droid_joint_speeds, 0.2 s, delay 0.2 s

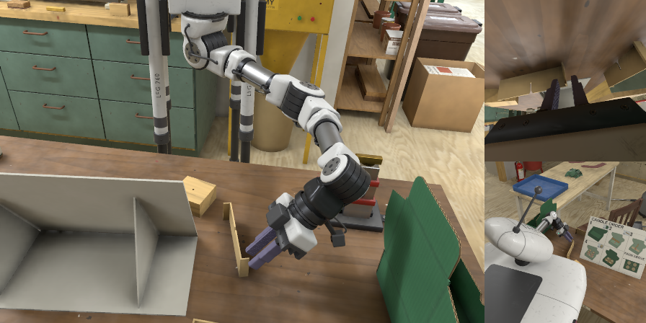R joints -44 82 77 56 65 88 -102, 881 52 56, 1 -64 -77, 100 1 1, 24. Torso joints 608. Base. Camera 1371 -66 609, -82 14 -56, 14 99 5

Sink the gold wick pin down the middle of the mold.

[-0.36, 0.40, 0.04, 0.82, 0.08, 0.11, -0.59, 0.40, 0.000, 0.000, 0.000, 0.00]
